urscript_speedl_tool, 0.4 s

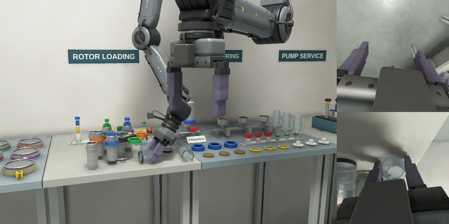R -68 372 1121, -53 82 -21, 38 0 -93, 45. L 52 93 576, 0 100 0, -72 0 69, 94. Base. Camera 394, 0 18 98, 100 0 0

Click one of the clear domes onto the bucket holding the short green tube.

speedl(in_tool([-0.007, 0.026, -0.087, -0.04, 0.12, 0.15]), a=5) # right
rq_move(163) # right
speedl(in_tool([0.000, 0.000, 0.000, 0.00, 0.00, 0.00]), a=5) # left
rq_move(0) # left
set_base([0.000, 0.000, 0.000])
